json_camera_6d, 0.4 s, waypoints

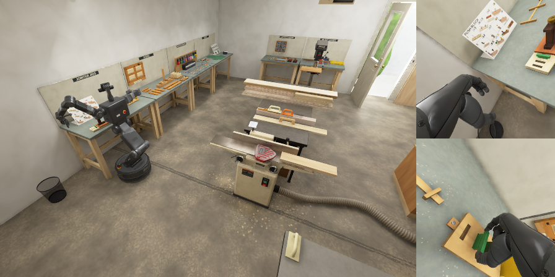R -1348 -647 3232, 14 61 78, -89 -26 37, 33, tips 15 14 124, 15 79 125, 6 44 66, -10 41 59, -21 40 53. L -1696 -154 2290, 1 81 59, 57 48 -67, 48, tips 15 -15 124, 24 -78 125, 6 -78 125, -10 -40 66, -21 -39 60. Base. Camera 2289, -1 -80 -59
{"right": {"position": [-1.348, -0.647, 3.232], "rotation": [-0.430, 0.749, -0.504, -0.891, -0.264, 0.368], "gripper": 0.033, "thumb": [0.015, 0.014, 0.124], "index": [0.015, 0.079, 0.125], "middle": [0.006, 0.044, 0.066], "ring": [-0.010, 0.041, 0.059], "little": [-0.021, 0.040, 0.053]}, "left": {"position": [-1.696, -0.154, 2.290], "rotation": [0.825, -0.340, 0.452, 0.566, 0.484, -0.668], "gripper": 0.048, "thumb": [0.015, -0.015, 0.124], "index": [0.024, -0.078, 0.125], "middle": [0.006, -0.078, 0.125], "ring": [-0.010, -0.040, 0.066], "little": [-0.021, -0.039, 0.060]}, "base": [0.000, 0.000, 0.000]}

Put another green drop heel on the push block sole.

{"right": {"position": [-1.350, -0.666, 3.209], "rotation": [-0.408, 0.755, -0.514, -0.903, -0.250, 0.350], "gripper": 0.018, "thumb": [0.015, 0.020, 0.124], "index": [0.016, 0.071, 0.125], "middle": [0.006, 0.044, 0.066], "ring": [-0.010, 0.041, 0.059], "little": [-0.021, 0.040, 0.053]}, "left": {"position": [-1.696, -0.154, 2.290], "rotation": [0.825, -0.341, 0.451, 0.566, 0.484, -0.667], "gripper": 0.048, "thumb": [0.015, -0.015, 0.124], "index": [0.024, -0.078, 0.125], "middle": [0.006, -0.079, 0.125], "ring": [-0.010, -0.040, 0.065], "little": [-0.021, -0.039, 0.059]}, "base": [0.000, 0.000, 0.000]}
